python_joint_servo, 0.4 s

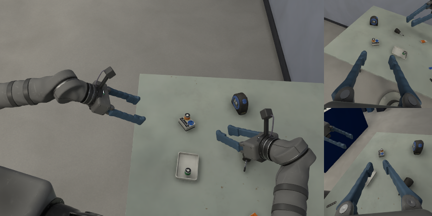R joints 14 65 -7 88 -88 76 -75, 563 -424 162, 49 68 -54, 76 -64 -12, 32. L joints 57 21 -69 102 -147 58 0, 573 -131 148, 41 -70 -58, -86 -51 1, 72. Camera -140 -397 1047, 63 16 -76, 30 -95 4
right.servo_j([0.249, 1.132, -0.121, 1.530, -1.531, 1.331, -1.315])
right.gripper.move(0.032)
left.servo_j([1.001, 0.371, -1.206, 1.777, -2.561, 1.011, 0.005])
left.gripper.move(0.072)

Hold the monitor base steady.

right.servo_j([0.659, 0.877, -0.462, 1.250, -1.706, 1.429, -1.536])
left.servo_j([0.917, 0.111, -1.197, 1.453, -2.791, 0.883, 0.124])
